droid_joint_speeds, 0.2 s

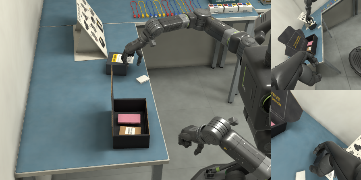R joints 96 61 -83 96 71 -67 35, 569 -328 128, -1 0 -100, 100 4 -1, 39, tips 15 20 125, 24 73 126, 6 74 126, -10 40 66, -21 39 60. L joints 81 81 -58 122 110 -72 -19, 369 272 167, 0 0 -100, -50 87 0, 30, tips 15 -24 124, 24 -69 125, 7 -69 125, -10 -40 66, -22 -39 59. Torso joints 248. Base. Camera 630 1132 1175, -4 -77 -64, -100 4 1

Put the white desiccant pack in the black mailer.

[0.00, 0.02, -0.03, 0.27, -0.41, -0.33, 0.92, 0.39, 0.000, -0.012, 0.000, 0.001, 0.013, 0.000, 0.000, 0.013, 0.000, 0.000, 0.000, 0.000, 0.000, 0.000, 0.000, 0.00, 0.00, 0.00, 0.00, 0.00, 0.00, 0.00, 0.69, 0.000, 0.000, 0.000, 0.000, 0.000, 0.000, 0.000, 0.000, 0.000, 0.000, 0.000, 0.000, 0.000, 0.000, 0.000, 0.000, 0.000, 0.000, 0.00]
